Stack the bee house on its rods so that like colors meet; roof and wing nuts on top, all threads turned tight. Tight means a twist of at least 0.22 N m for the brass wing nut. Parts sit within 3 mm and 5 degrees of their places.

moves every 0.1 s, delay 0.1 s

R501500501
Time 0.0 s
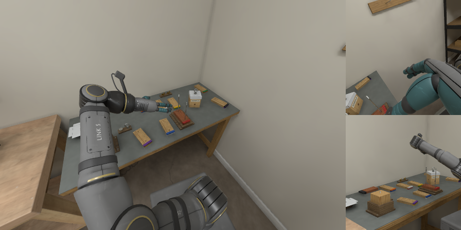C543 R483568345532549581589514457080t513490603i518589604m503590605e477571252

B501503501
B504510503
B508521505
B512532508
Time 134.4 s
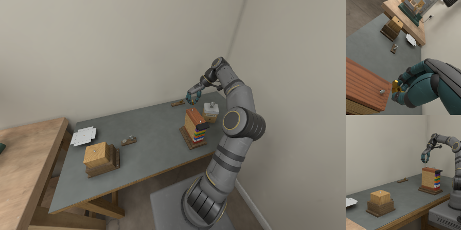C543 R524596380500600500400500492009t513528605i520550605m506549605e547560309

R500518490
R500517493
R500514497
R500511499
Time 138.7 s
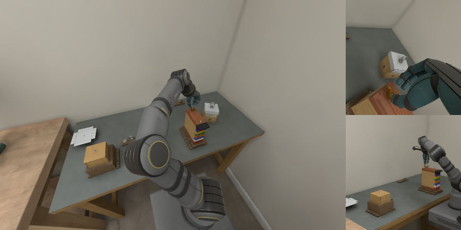C543 R523597378500600500569501572019t512524604i520555605m505556605e489555280

R501503499500428500500
R501504499500428500500
R502504500500428500500
R502503500500427500500
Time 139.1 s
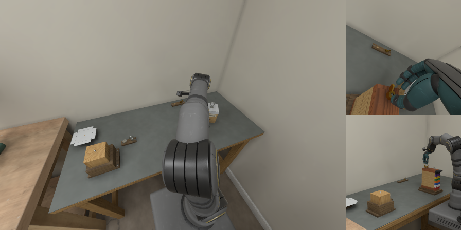C543 R523597377500600499499501600019t512523604i520555605m505556605e512546275

R502501500501427500500
R502500500501427500500
R502500500501427500500e561514547
R503500500501427501500
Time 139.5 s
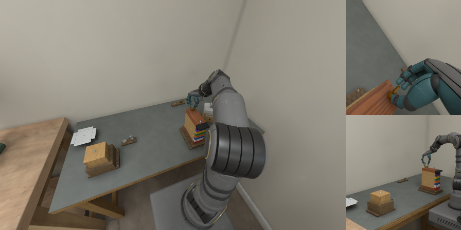C543 R523598376501600499422501563019t512523604i520555605m505555605e530547287

R504500501500428501500
R504504501500441501500
R503515501500465501500
R501519500500498500500
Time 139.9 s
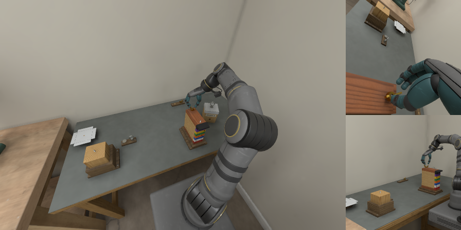C543 R524599376500600500400500501019t512523604i520555605m505555605e544555302

R499514499500531500500
R498507499500555499500
R498502500500569500500
R498501501500574500500t501500500
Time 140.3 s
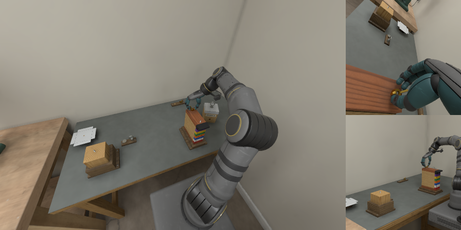C543 R524602376501600499409501541020t511523604i520555605m505556605e537549292

R499501502500575500500
R499500502500575500500m500500501
R499500502501575500500e439500465
R499499502501575500500t503501500
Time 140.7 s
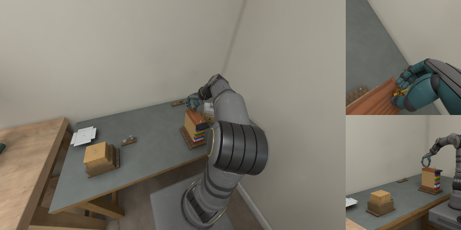C543 R523603377500600498457502590021t511523604i520555605m505557605e518546278

R499498503501575499500t503501501e430514489
R500499503501575499500m500498499
R500500504501575499500
R501502504501576499500m500497499e420547537
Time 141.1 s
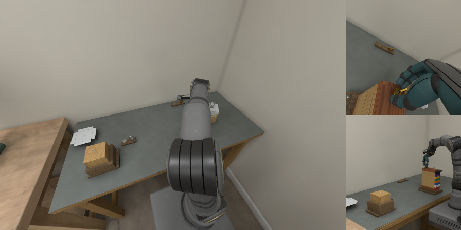C543 R523602377500600499535501594021t513523605i520555605m506557606e496551277

R502503504500576499500e432554550
R503503503500576499500t501501499
R503503502500575499500m499497498
R503498501500559499500m499496498
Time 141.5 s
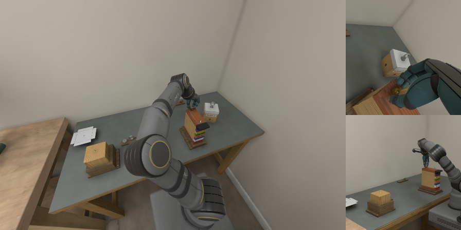C543 R524602378500600500592500539021t513523605i520555605m506557606e478567293

R502489500500529500500
R500484500500493500500
R499485499500461501500
R499491498500440501500t500501500m500499500
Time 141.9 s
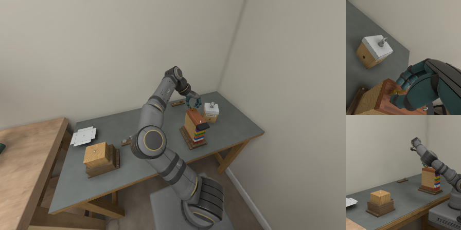C543 R524599378500600500599500510019t514523604i520555605m505554604e479569297

R500496498500429500500t499500500m500502501
R500499498500425500500
R500500498500424500500e569453453
R500502498500424500500
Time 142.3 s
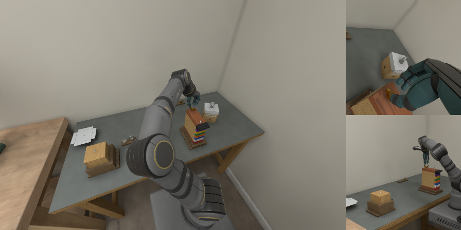C543 R523597378500600500567501575019t513523604i520555605m505555605e492553279

R501504499500425500500
R502505499500425500500
R502505500500424500500
R502503500501424500500
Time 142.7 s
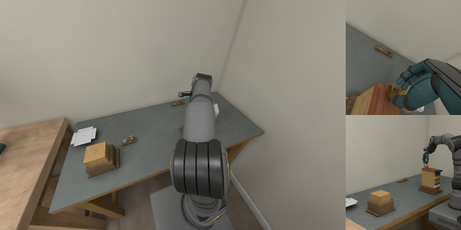C543 R523597377499600499492501600019t513523604i520555605m505555605e515546276

R502500500501423500500
R502499500501423500500e559511547
R502499500501423501500
R504500501501424501500
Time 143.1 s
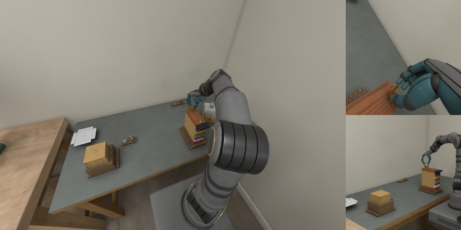C543 R523598376501600499421501562019t513523604i520555605m505555605e533548289

R504500501501424501500
R503506501500438501500
R502515501499463500500
R501518500499497500500
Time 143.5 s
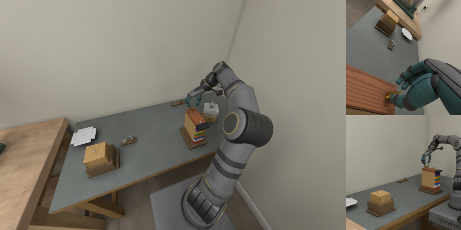C543 R524599376500600500401500486019t513523604i520555605m505555605e545558306

R499514499500529500500
R499507499500551500500
R498502500500564500500
R499501501500568500500
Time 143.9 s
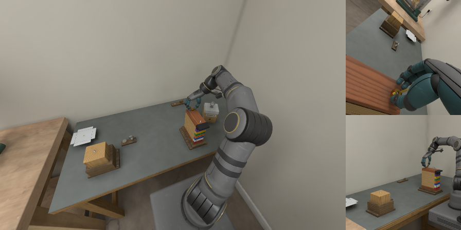C543 R524602376500600500401500515020t512523604i520555605m505556605e540551296

R499501501500570500500m501500500
R499500501500570500500
R499500501501570500500
R499500501501570499500t502501500e447498465
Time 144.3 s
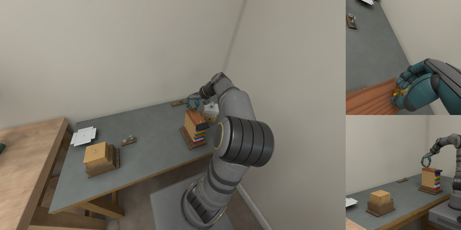C543 R524603377500600499438501578021t512522604i520555605m506556605e524546281

R499499502501570499500
R499499502501569499500m499498500e444508485
R499499503501569500500
R500499503501569499500t502501500e428525511
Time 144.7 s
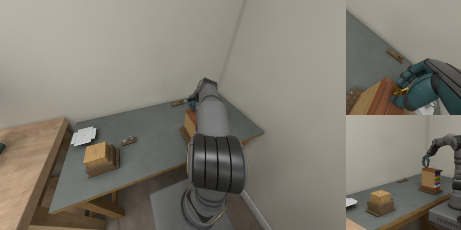C543 R523602377500600499508501600021t512523604i520555605m506558606e507547275

R500500504501570499500m499496499
R501502504500570499500
R502503503500571500500
R503503503500570500500m500496498
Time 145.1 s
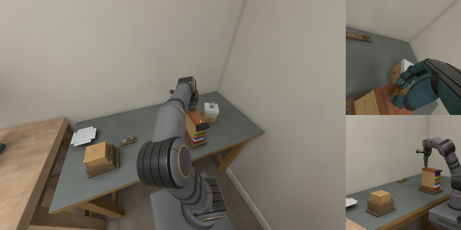C543 R523602378500600500573500568020t513523604i520555605m505557606e485558284

R503502502500570500500
R502502501500559499500
R501502500500539500500t500501500
hold
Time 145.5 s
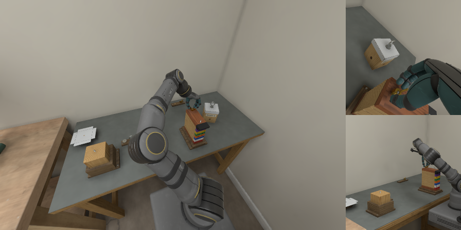C543 R524602378500600500600500504020t514523604i520555605m505555605e479570301

hold
hold
hold
R501491500500492500500t499500500
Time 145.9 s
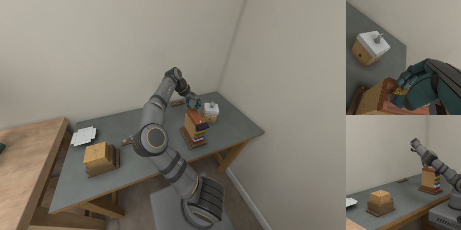C543 R524603378500600500600500494019t513523605i520555605m505555605e480571302

R500483500500481500500m500499500
R500482500500462500500
R499487499500445500500
R499494499500433500500m500501501e525458441
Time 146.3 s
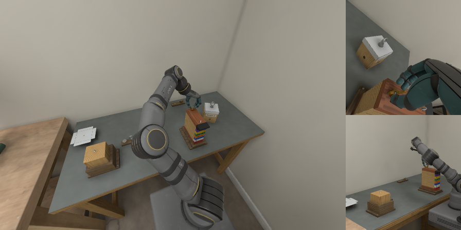C543 R524598378500600500599500517019t513523605i520555605m505554605e481565294

R499498498500428500500
R500500498500426500500
R500501498500426500500m500501500
R501503499500425500500e575470477
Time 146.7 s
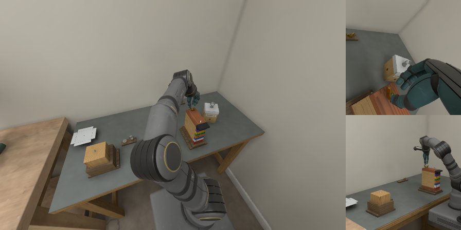C543 R523597377499600500559501580019t513523605i520555605m505555605e497551277

R501505499500425500500
R501504500500425500500
R502503500501425500500
R502501500501425500500
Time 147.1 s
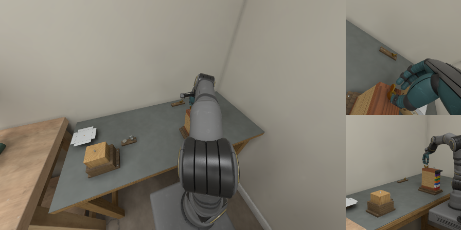C543 R523598377499600499484501599020t513523605i520555605m505556605e517546277

R502500500501424500500
R502499500501424500500
R503500500501424501500e557522555
R504500501501425501500
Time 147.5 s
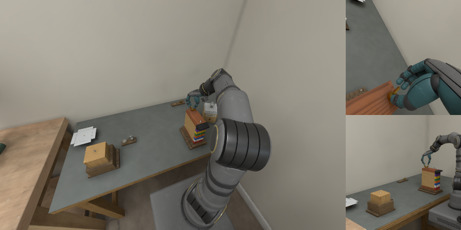C543 R524598376501600499412501547020t513523605i520555605m505556605e533548291

R504502501500429501500
R503510501500451501500
R502518501499479500500
R500517500500516500500
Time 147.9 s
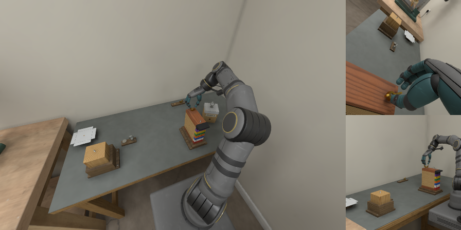C543 R524599376500600500401500490020t513523605i520555605m505556605e544557305

R499510499500546500500
R498504499500565500500
R498501500500574500500
R498501501500577500500
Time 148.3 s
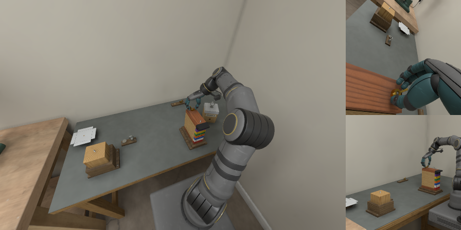C543 R524603377500600500405500532020t511523605i520555605m505556605e536549292

R499500501500578500500t502501500
R499500501500579500500
R499499501501578500500t503501500e445500464
R499499502501578499500
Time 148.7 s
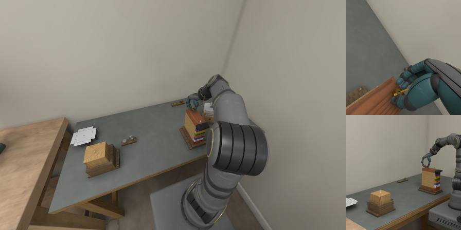C543 R524603377500600498460502592021t511523605i520555605m506557606e519545278

R499498503502577499500m500498500e438511490
R499498504501577499500t502501500m500497499
R500499504501578499500e422530524
R501501504501578499500m499496498
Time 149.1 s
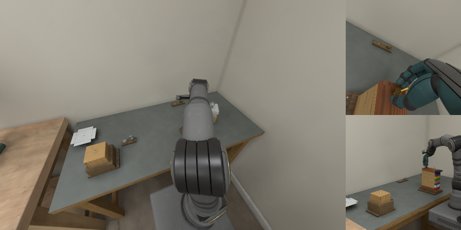C543 R523602377499600499540501592021t513523605i520555605m506557606e499550277

R502503504500579499500
R503504503500578499500t501501499
R504503502500573499500
R503494501500546499500m500497499
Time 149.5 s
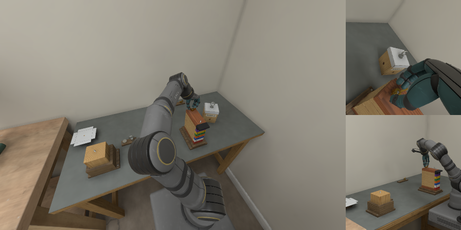C543 R524602378500600500598500522020t514523604i520555605m505556605e481565294

R501486500500514500500t500501500i500501501m500498500
R500484499500476500500t500506499i500499500m500498499
R499487498500449501500t500511498i499496499m500496499
R499494498500433500500t499499501i500499500m500501501
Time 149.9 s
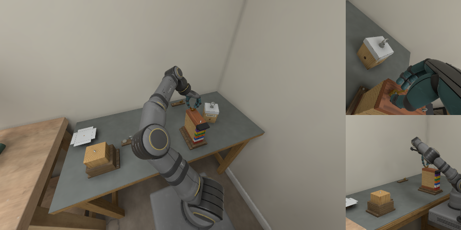C543 R524599378500600500599500517016t514526604i520555605m505554604e482563293

R500498498500426500500t499495501i500501500m500502501
R500500498500425500500
R500503499500424500500e573466464
R500504499499425500500
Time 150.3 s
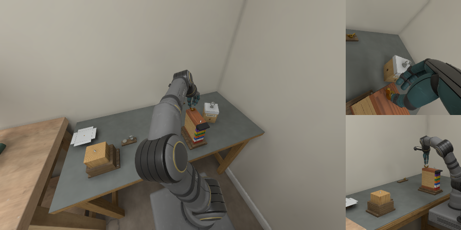C543 R523597377499600500550500587019t513523604i520555605m505555605e500549276

R501505499499424499500
R501503499500424499500
R502502500500424500500
R502501500501424500500
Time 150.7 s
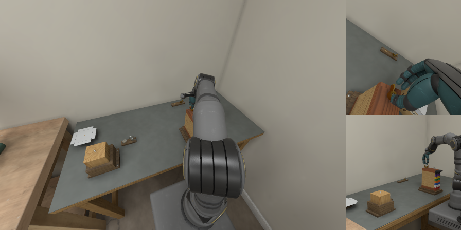C543 R523598377500600498482502598020t513523604i520555605m505556605e518545277

R503500501501423501500
R503500500501423501500e554514551
R503499500501423501500
R504499500501424501500
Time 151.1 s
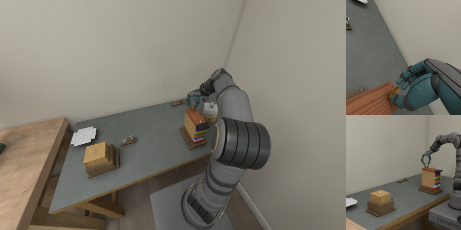C543 R523598376501600499415501553020t513523604i520555605m505556605e534548291

R504501501500429501500
R503510501500450501500
R502518501499478501500
R500517500500513500500
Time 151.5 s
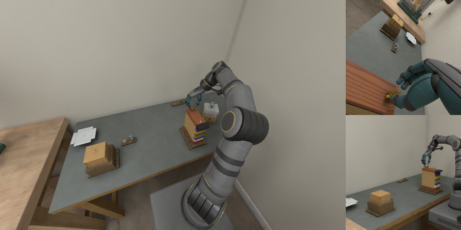C543 R524599376500600500401500486020t513523604i520555605m505556605e543557306

R499511499500541500500
R498504499500559499500
R498501500500567500500
R499500500500569500500
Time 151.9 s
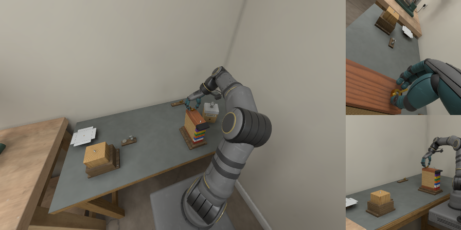C543 R524603377500600500403501524021t512522604i520555605m505556605e537550294

R499500501500570500500
R499500501500570500500t502501500
R499500501501571500500m500499500
R499500502501570500500t503501500e454500467
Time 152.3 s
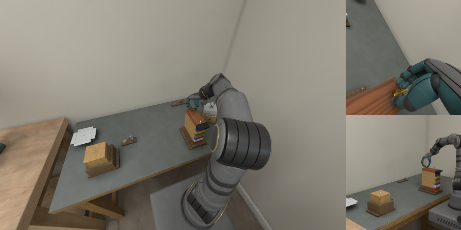C543 R524603377500600498445501583021t511522604i520555605m505557605e522545280

R499499502501570499500t503501500
R499499503501570499500
R499499503501570499500m500498499e448511501
R500498504502570499500m500497499
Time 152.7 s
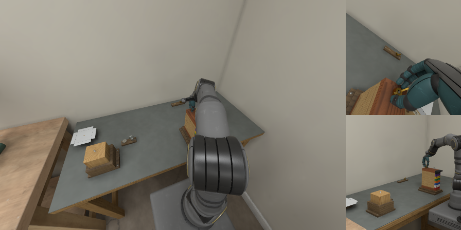C543 R523603377499600498526502597021t513523604i520555605m506557606e508547275

R500499504501570499500t501501500e434527527
R501501504501570499500
R502503503500570499500t501502500m499497498
R503503502500570499500
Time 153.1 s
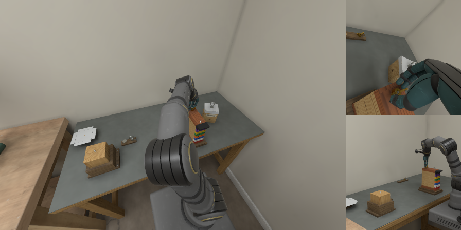C543 R523602378500600500585500553020t513523605i520555605m506556605e489556285

R503503502500567500500m499497499
R502503501500549500500t500501500m500497499
R501502500499529500500
Rm500497500
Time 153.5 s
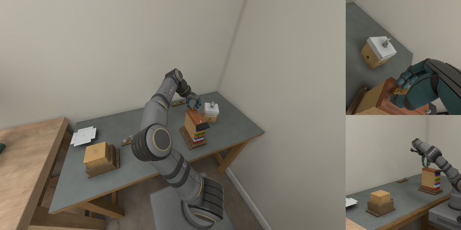C543 R524603378500600500600500500019t513524605i520555605m505555605e482567300

hold
R501500500
hold
Rm500499500
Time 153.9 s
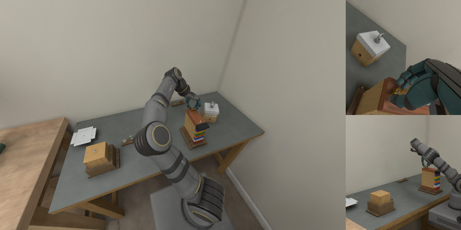C543 R524603378500600499600500494019t513523605i520555605m505554605e482568301

R500495500500495500500t499500500
R500486500500488500500
R500482499501472500500
R500484499501454501500m500499500
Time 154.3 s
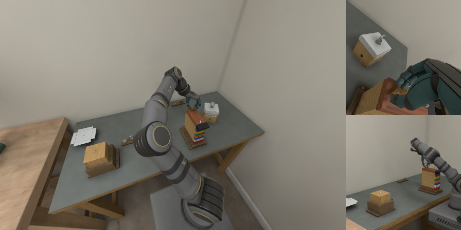C543 R524600378500600499600500504019t513523605i520555605m505554605e483565298

R499491499500439501500m500501500
R499496498500430500500
R499500499500426500500
R499502498500425500500m500501500
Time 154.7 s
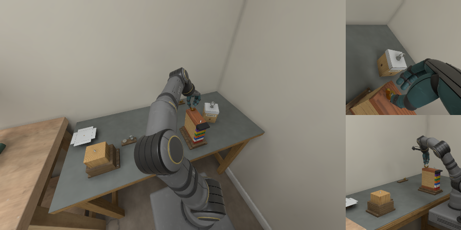C543 R524597378500600500574500567019t512523605i520555605m505555605e494552281

R500504499500425500500
R500505499499425500500
R501504500500425499500
R502502500500425499500
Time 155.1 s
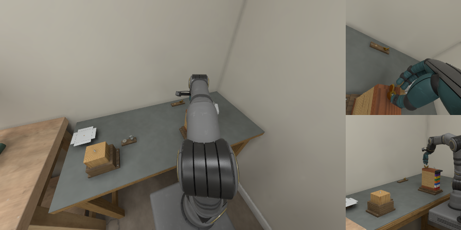C543 R523598377500600498493502600019t512523605i520555605m505556605e514546274

R502501500501424500500
R502500500501424501500
R503499500501424501500
R503499500501424501500e550516554
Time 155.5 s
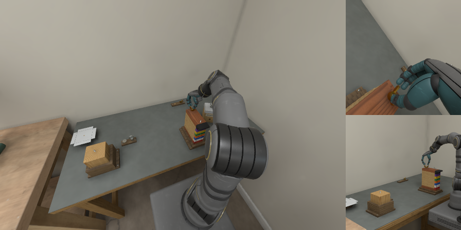C543 R523598376500600498430501571019t512523605i520555605m505556605e527546285

R503499500501424501500
R504500501501424501500
R504505501500439501500
R503515501500463501500
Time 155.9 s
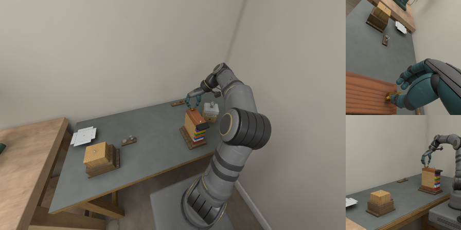C543 R524598377500600500400500499019t512523605i520555605m505556605e541554303

R501518500500498500500
R499514499500532500500
R498506499500557500500
R498502499500571500500
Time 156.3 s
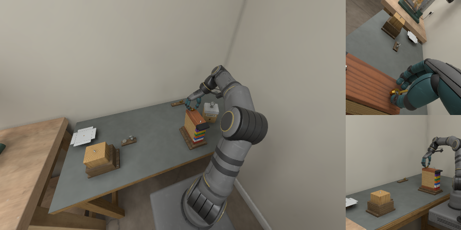C543 R524603376500600500401500513020t512523605i520555605m506556605e539552299

R498500500500576500500t501500500
R499500501500578500500
R499500501500579500500
R499500502501579500500t503500500
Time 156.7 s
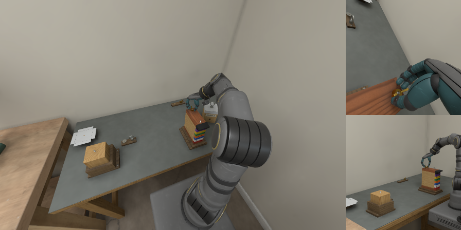C543 R524603377500600498441502581020t511523605i520555605m506556605e525546282

R499499502501578500500e455501468
R499499503502576499500t503501500
R499499503502575499500m500498499
R499498504501576499500e450512511
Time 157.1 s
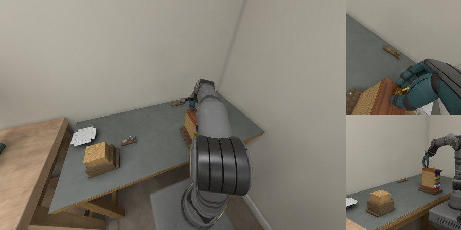C543 R523603377499600498519502598021t513523605i520555605m506558606e512546274

R500498504501577499500t502501499m499497499e442519526
R502499504501578498500m499496499
R503502504500578498500
R503504503500578499500t500501500
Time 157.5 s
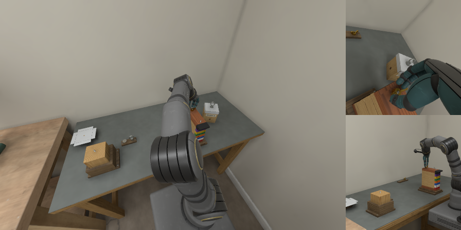C543 R524602378500600500585500552020t514523604i520555605m505557606e493553284

R503500502500564499500
R502491501500534500500
R501485500500498500500m500497499
R500484498500464501500t500501500
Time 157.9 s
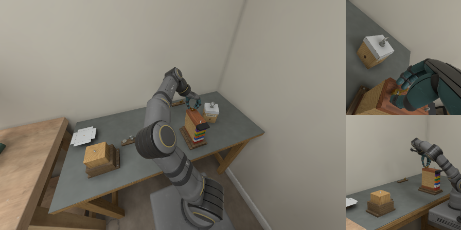C543 R524600378500600500600500506019t514523604i520555605m505555605e486562297

R499489498500442500500
R499495498500430500500t499500500m500501500
R499501498500425500500m500502501
R499504499499424500500
